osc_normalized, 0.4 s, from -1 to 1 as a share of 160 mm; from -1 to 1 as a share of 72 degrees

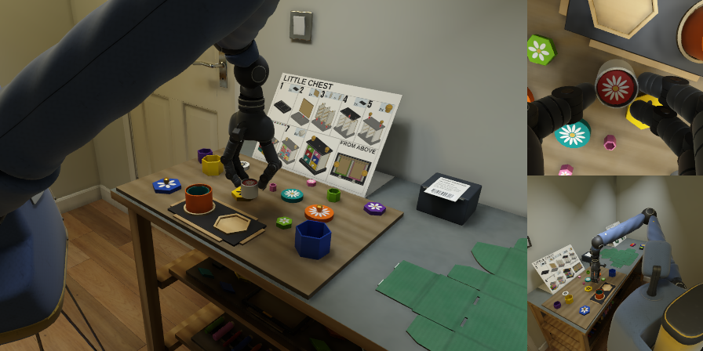R 613 -6 101, 1 1 -100, -68 74 0, 35, tips 0 -29 176, 15 30 178, -15 26 177. Base. Camera 300 -876 545, 33 84 -42, 93 -36 2

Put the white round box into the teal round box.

[-0.382, 0.190, 0.180, 0.003, 0.005, 0.000, 0.73, 0.000, 0.010, 0.000, 0.000, 0.000, 0.000, 0.000, 0.000, 0.000, 0.000, 0.000, 0.000]
